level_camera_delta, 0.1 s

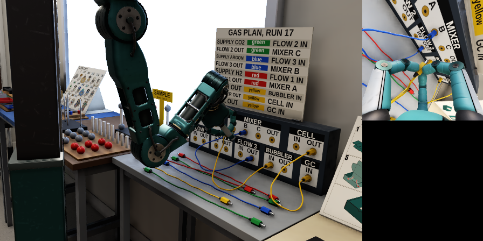R 179 301 1151, 58 68 45, 80 -38 -47, 11, tips 0 -17 137, 7 4 134, -14 8 137. Base. Camera 456, 1 22 98, 100 -3 0

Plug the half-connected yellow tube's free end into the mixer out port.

R550501485501509499489t500505497i499501500m507494494 B500500500
